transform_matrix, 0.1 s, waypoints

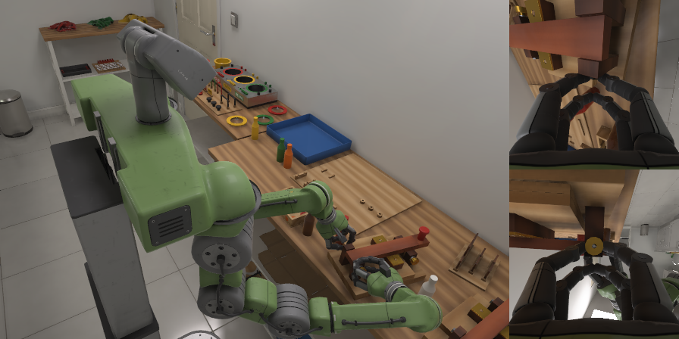R 524 -230 108, 25 87 -43, -97 24 -8, 18, tips 18 -16 146, 18 18 146, -18 5 141, -18 -5 141. L 551 -118 93, 49 -13 -86, -84 20 -51, 8, tips 18 11 146, 18 -13 146, -18 -6 146, -18 4 146. Base. Camera -140 -634 961, 44 67 -59, 85 -52 4
right matrix: -0.028 -0.968 0.248 0.524 -0.432 0.236 0.870 -0.230 -0.901 -0.083 -0.425 0.108; gripper: 0.018; thumb: 0.018 -0.016 0.146; index: 0.018 0.018 0.146; middle: -0.018 0.005 0.141; ring: -0.018 -0.005 0.141
left matrix: -0.241 -0.835 0.494 0.551 -0.970 0.204 -0.129 -0.118 0.007 -0.510 -0.860 0.093; gripper: 0.008; thumb: 0.018 0.011 0.146; index: 0.018 -0.013 0.146; middle: -0.018 -0.006 0.146; ring: -0.018 0.004 0.146
base: 0.000 0.000 0.000

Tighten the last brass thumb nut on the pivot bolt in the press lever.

right matrix: -0.146 -0.970 0.194 0.526 -0.401 0.237 0.885 -0.231 -0.905 0.051 -0.423 0.108; gripper: 0.004; thumb: 0.018 0.016 0.127; index: 0.018 -0.027 0.116; middle: -0.018 -0.025 0.120; ring: -0.018 0.025 0.120
left matrix: -0.240 -0.832 0.500 0.551 -0.971 0.202 -0.129 -0.118 0.007 -0.516 -0.856 0.093; gripper: 0.000; thumb: 0.019 -0.002 0.140; index: 0.016 0.009 0.135; middle: -0.018 0.014 0.135; ring: -0.018 -0.016 0.135
